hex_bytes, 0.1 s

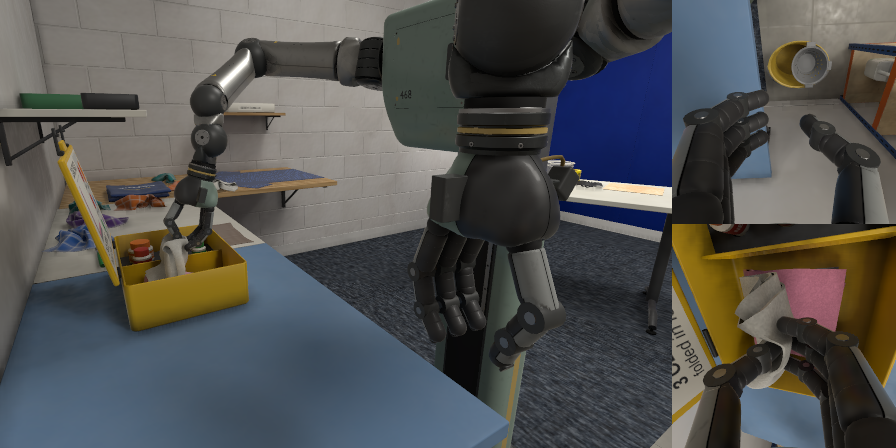R -338 277 812, -26 95 -17, 82 31 49, 6, tips 0 -11 144, 23 3 145, 0 12 148, -23 3 145. L 118 170 275, 1 100 0, 43 -1 -90, 31, tips 0 25 145, 23 -23 147, 0 -23 147, -23 -23 146. Base. Camera 412, 0 28 96, 100 -1 0

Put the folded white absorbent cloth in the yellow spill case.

7FF84B82F7A07F8804FF6800800800800800800800800800800800800800800800800800800C13800800800800800800800800800800800800800800800
